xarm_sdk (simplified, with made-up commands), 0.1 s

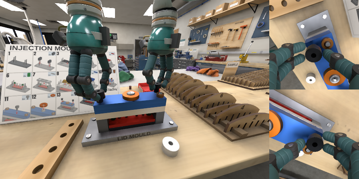R 478 -26 992, 0 1 -100, 76 -65 -1, 28, tips 0 -23 145, 12 22 147, -12 22 146. L 397 128 994, 0 1 -100, 99 -13 0, 28, tips 0 23 145, 12 -22 146, -12 -23 147. Base. Head 7 22. Camera 200 12 1079, 92 11 -37, 12 -99 0
right.set_servo_cartesian([477.8, -25.8, 991.6, -179.7, -0.7, 49.2])
right.set_gripper_position(190)
right.move_thumb(0.0, -23.2, 145.2)
right.move_index(11.5, 22.1, 146.6)
right.move_middle(-11.5, 21.9, 146.2)
left.set_servo_cartesian([396.6, 128.2, 993.9, -180.0, -0.4, 82.8])
left.set_gripper_position(192)
left.move_thumb(0.0, 23.1, 145.2)
left.move_index(11.5, -22.0, 146.3)
left.move_middle(-11.5, -22.8, 146.9)
base.move(0.0, 0.0, 0.0)
head.move(7.0, 21.5)

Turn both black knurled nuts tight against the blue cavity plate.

right.set_servo_cartesian([477.9, -26.8, 991.6, -180.4, -0.6, 77.2])
right.move_thumb(0.0, -23.0, 145.2)
right.move_index(11.5, 21.6, 146.5)
right.move_middle(-11.5, 22.5, 146.2)
left.set_servo_cartesian([396.5, 128.9, 994.1, -180.5, -0.4, 110.8])
left.set_gripper_position(190)
left.move_thumb(0.0, 22.5, 145.2)
left.move_index(11.5, -22.1, 146.2)
left.move_middle(-11.5, -23.1, 146.8)
head.move(7.0, 21.6)
